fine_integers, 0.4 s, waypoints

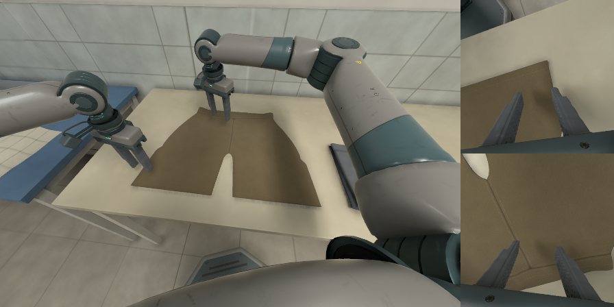R 680 -91 902, 9 -10 -99, 74 67 0, 63. L 489 216 877, 0 0 -100, 48 88 0, 50. Base. Head -12 50. Camera 131 -15 1303, 63 -14 -77, -21 -98 0
68005,-9135,90178,12242,27541,-855,6323,48929,21557,87731,-7818,-30407,23,4995,0,0,0,-2106,8713

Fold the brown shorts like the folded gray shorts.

74310,-3604,88512,9508,28107,-806,5524,48927,21571,87729,-7818,-30406,23,4996,-1,-3,0,-2109,8713
